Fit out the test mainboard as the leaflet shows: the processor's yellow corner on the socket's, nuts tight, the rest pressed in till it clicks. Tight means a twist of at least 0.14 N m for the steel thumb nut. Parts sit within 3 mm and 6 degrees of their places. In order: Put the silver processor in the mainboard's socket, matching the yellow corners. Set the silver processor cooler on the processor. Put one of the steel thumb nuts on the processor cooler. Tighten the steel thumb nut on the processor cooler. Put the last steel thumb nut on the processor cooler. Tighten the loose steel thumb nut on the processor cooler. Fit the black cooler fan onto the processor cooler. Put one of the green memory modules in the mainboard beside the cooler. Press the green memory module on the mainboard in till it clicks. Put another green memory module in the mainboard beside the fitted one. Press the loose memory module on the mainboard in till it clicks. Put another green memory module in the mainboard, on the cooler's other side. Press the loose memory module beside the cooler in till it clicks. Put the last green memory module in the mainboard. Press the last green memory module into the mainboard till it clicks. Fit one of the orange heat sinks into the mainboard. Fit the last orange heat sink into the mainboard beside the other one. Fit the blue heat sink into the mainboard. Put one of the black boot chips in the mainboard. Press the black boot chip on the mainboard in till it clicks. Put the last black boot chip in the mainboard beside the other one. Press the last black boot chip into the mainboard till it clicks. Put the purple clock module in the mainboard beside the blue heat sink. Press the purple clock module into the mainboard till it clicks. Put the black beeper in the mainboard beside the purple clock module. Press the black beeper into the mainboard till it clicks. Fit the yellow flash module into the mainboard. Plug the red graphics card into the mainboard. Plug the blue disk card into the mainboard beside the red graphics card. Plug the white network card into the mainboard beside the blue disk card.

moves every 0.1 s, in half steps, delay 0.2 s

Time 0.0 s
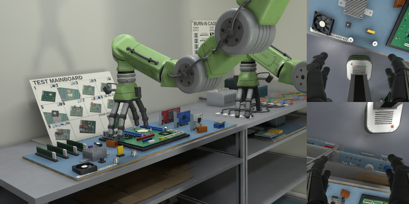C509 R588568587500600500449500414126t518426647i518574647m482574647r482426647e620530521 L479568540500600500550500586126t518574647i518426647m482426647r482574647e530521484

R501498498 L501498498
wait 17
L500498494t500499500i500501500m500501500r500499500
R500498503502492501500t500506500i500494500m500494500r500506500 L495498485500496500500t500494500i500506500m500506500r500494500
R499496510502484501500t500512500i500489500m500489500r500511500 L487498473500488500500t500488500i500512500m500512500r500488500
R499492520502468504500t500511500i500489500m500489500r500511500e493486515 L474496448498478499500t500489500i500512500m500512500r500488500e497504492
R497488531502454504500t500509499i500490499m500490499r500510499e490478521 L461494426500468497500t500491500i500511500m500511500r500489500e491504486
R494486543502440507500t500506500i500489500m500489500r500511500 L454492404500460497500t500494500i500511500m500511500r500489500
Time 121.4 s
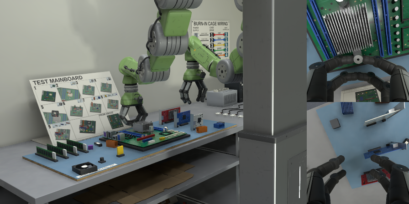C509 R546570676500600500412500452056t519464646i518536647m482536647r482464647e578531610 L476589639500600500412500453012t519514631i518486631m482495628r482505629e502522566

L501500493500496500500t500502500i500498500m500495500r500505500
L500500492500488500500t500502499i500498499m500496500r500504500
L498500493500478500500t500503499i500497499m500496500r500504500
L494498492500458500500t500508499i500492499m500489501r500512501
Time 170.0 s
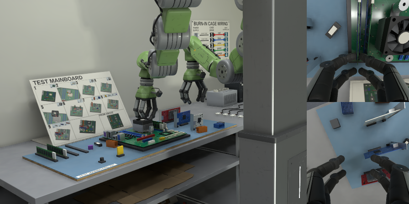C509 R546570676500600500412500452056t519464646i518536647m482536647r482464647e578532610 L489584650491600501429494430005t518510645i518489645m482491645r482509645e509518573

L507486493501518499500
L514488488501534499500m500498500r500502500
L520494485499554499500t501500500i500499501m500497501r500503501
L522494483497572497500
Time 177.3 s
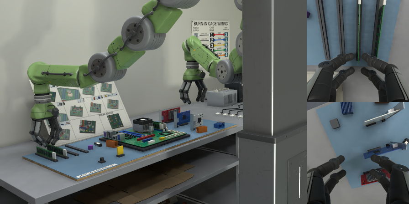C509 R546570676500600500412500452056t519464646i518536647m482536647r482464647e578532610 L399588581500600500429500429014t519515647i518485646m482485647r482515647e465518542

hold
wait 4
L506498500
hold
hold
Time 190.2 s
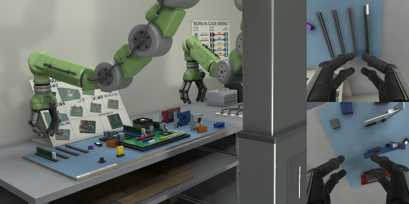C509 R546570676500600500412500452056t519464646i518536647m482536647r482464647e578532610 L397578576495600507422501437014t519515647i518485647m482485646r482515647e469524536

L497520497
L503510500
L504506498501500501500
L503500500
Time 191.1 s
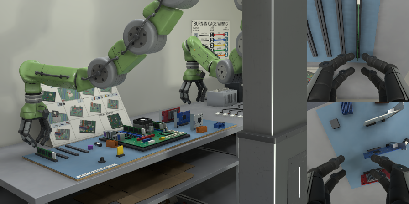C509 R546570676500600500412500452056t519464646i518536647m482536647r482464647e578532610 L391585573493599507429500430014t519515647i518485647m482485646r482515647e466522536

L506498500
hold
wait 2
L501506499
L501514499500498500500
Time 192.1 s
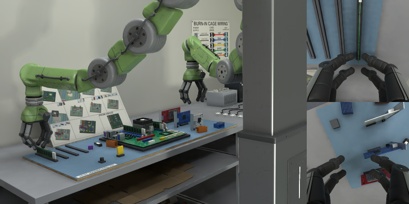C509 R546570676500600500412500452056t519464646i518536647m482536647r482464647e578532610 L391588573493600507429500429014t519515647i518485647m482485646r482515647e466522536

hold
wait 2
Lt500495500i500505500m500504500r500495500
hold
Lt500495500i500505500m500504500r500495500
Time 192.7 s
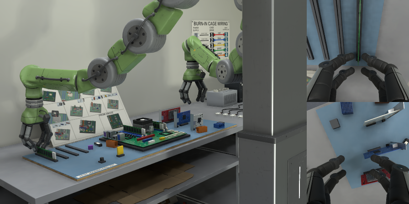C509 R546570676500600500412500452056t519464646i518536647m482536647r482464647e578532610 L391589574493600507429500429014t519515647i518485647m482485646r482515647e466522536

Lt500495500i500506500m500505500r500495500
Lt500495500i500505500r500495500
Lt500497500i500506500m500505500r500495500
Li500503499m500502500r500498499
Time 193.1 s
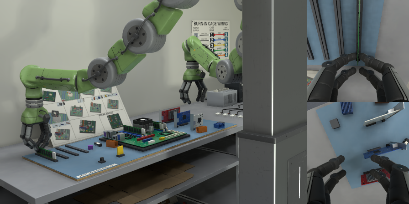C509 R546570676500600500412500452056t519464646i518536647m482536647r482464647e578532610 L391589574493600507429500429003t519509647i518490647m482490646r482510647e466522536

Lt500492496i500512494m500509496r500491495
Lt500485492i500521488m500518490r500481489
Lt500480489i500527484m500524486r500476486
Lt500481490
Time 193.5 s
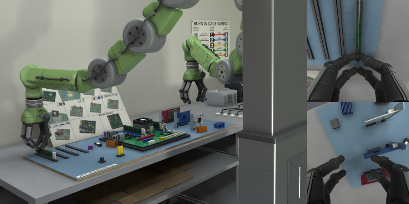C509 R546570676500600500412500452056t519464646i518536647m482536647r482464647e578532610 L391589574493600507429500429000t519508647i518492647m482493646r482506646e466522536

hold
L503496497
L503494497
L501488499
L503480500
L507466501
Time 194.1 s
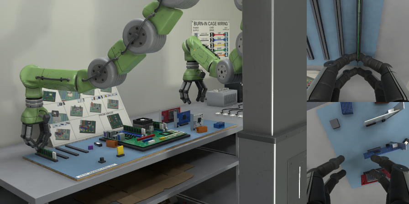C509 R546570676500600500412500452056t519464646i518536647m482536647r482464647e578532610 L391589573493599507429500429000t519506647i518493647m482494645r482505645e466522536

L516452507
L534444522
L562446543500500497500
L585458559501500496500
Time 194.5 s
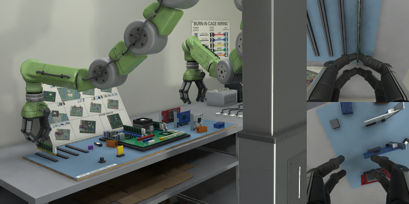C509 R546570676500600500412500452056t519464646i518536647m482536647r482464647e578532610 L393583574493599507429500429000t519506647i518493647m482494645r482505645e467522536

L596474567
L603488571501502496500
L605496573503502494500
L603498571503500494500
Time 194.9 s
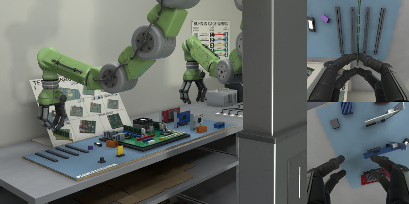C509 R546570676500600500412500452056t519464646i518536647m482536647r482464647e578532610 L407574585494599508429501429000t519506647i518493647m482494645r482505645e476527539

L603500571503500494500
L603500571
L603500571503500494500
L602502570
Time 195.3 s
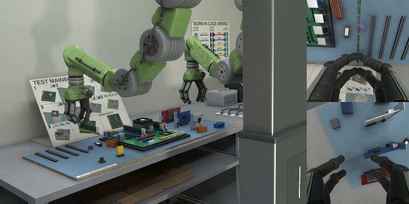C509 R546570676500600500412500452056t519464646i518536647m482536647r482464647e578532610 L429574600496599510429504430000t519506647i518493647m482494645r482505645e486531543

L602506570503502494500
L595512563
L579520554
L559526537501500496500
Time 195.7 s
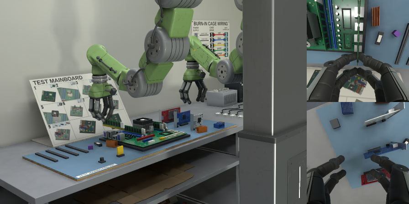C509 R546570676500600500412500452056t519464646i518536647m482536647r482464647e578532610 L450574615499599511429507430000t519506647i518493647m482494645r482505645e494532548

L534528522
L516522510
L504516498
L500508497
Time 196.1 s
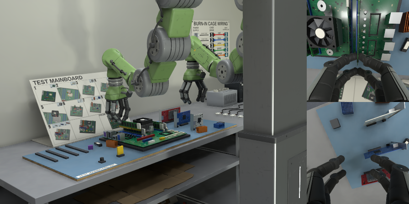C509 R546570676500600500412500452056t519464646i518536647m482536647r482464647e578532610 L463579624501599511429508430000t519506647i518493647m482494645r482505645e499533551

hold
hold
hold
hold
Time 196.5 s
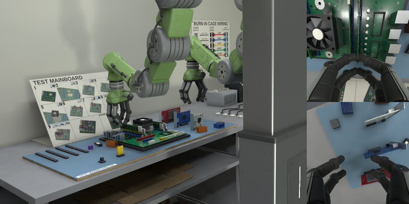C509 R546570676500600500412500452056t519464646i518536647m482536647r482464647e578532610 L463582625501599511429509430000t519506647i518493647m482494645r482505645e499533551

hold
L498498496
L497498494
hold
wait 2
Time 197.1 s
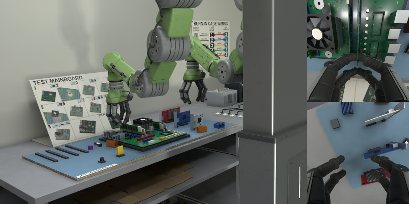C509 R546570676500600500412500452056t519464646i518536647m482536647r482464647e578532610 L463582625501599511429509430000t519506647i518493647m482494645r482505645e499533551

L501500499501500501500
L500500497503500500500
L500502497
L500504497
L500508497
L500508497
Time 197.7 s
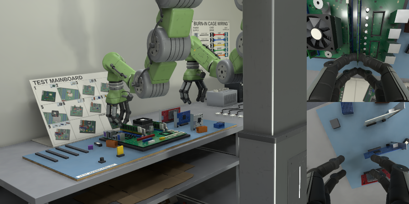C509 R546570676500600500412500452056t519464646i518536647m482536647r482464647e578532610 L463582625501599513429510430000t519506647i518493647m482494645r482505645e499534550

L500506497
L501504499
hold
hold
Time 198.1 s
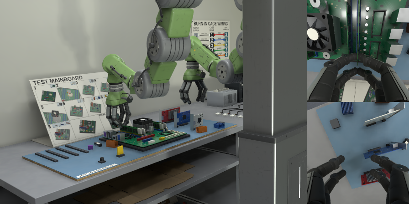C509 R546570676500600500412500452056t519464646i518536647m482536647r482464647e578532610 L463584625501599513429510430000t519506647i518493647m482494645r482505645e499534550

Lt500486493i500520490m500518491r500482491
Lt500495498i500507497m500506497r500494497
Lt500501500i500499500m500499500r500501500
Lt500501500m500499500r500501500
Lt500501500i500498500m500499500r500501500
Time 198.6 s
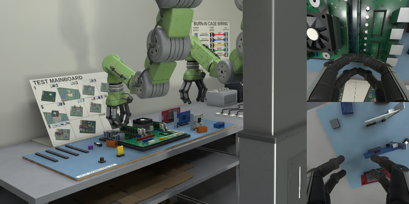C509 R546570676500600500412500452056t519464646i518536647m482536647r482464647e578532610 L463584625502599513429510430000t519507647i518493647m482494646r482505645e499534550

Lt500501499i500497500m500498499r500502499
Lt500503499i500494500m500497499r500503499
Lt500503499i500493501m500498500r500503500
Li500492501
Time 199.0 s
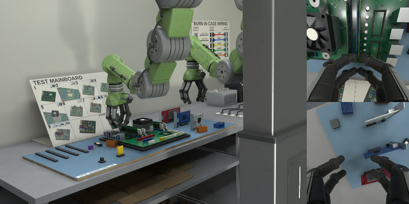C509 R546570676500600500412500452056t519464646i518536647m482536647r482464647e578532610 L463584625502599513429510430002t519510647i518492646m482492646r482507646e499534550

Li500492502
Li500491502
L501496499i500491503
L503492500i500490503
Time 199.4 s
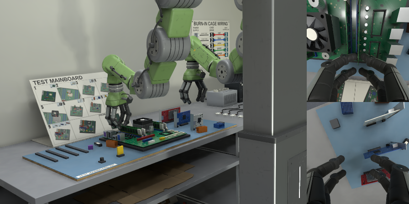C509 R546570676500600500412500452056t519464646i518536647m482536647r482464647e578532610 L462584624501599513429510430006t519513646i518491645m482490646r482510645e499534550

L503484500500502500500i500490503
L506480497500508500500i500491503
L507484490499524501500
L511490480496544502500i500499501
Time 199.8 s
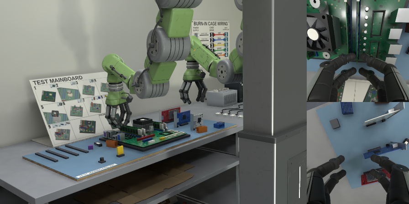C509 R546570676500600500412500452056t519464646i518536647m482536647r482464647e578532610 L463583624502599512428510431010t519513646i518487646m482490646r482510645e499534550

L512494476496566502500i500505499m500499500r500501500
L514498474494580503500i500506498m500498500r500502500
L515498476493586504500m500498501r500502501
L515498476493588504500r500502501
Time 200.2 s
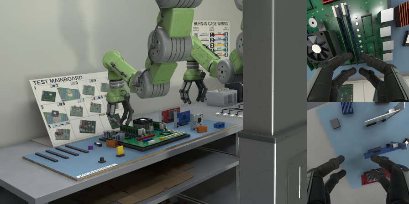C509 R546570676500600500412500452056t519464646i518536647m482536647r482464647e578532610 L465581622504599510411508455015t519513646i518482648m482490646r482510645e499534549

L515498476494588506500
L515498476496588507500i500501500
L516500474497584506500
Re499498501 L515500476497574506500r500501500e512512487
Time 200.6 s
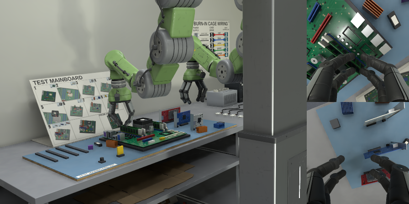C509 R546570676500600500412500452056t519464646i518536647m482536647r482464647e578532610 L468581617504600503401504514011t519513646i518486646m482487647r482512646e501533548

L512500479499556504500
L510498481500540503500
L507498487501524501500
L505500491500514500500
